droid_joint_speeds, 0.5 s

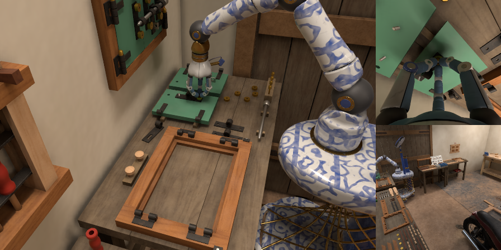R joints 22 36 13 90 -9 54 -108, 556 -116 864, 0 0 -100, -20 98 0, 6, tips 0 -11 146, 10 4 146, -9 6 146. Torso joints 464. Base. Camera 275 882 1557, 24 -73 -64, -95 -30 -1

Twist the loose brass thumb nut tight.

[-0.35, -0.02, -0.50, 0.00, 0.37, -0.02, 1.96, 0.95, 0.000, 0.000, 0.000, 0.001, 0.002, 0.000, 0.000, 0.000, 0.000, 0.000, 0.000, 0.000, 0.000]
